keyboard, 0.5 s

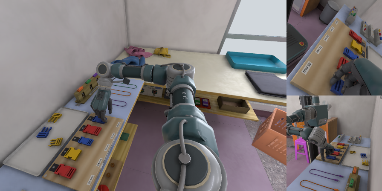R -180 478 407, 1 100 3, -29 3 -96, 24, tips 15 20 124, 21 74 126, 6 44 74, -10 40 66, -21 40 59. Camera 510, 0 65 76, 100 0 0

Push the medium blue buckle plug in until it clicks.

> d12 r6 s6 z9 thumb 0 -5 0 index -5 7 -1
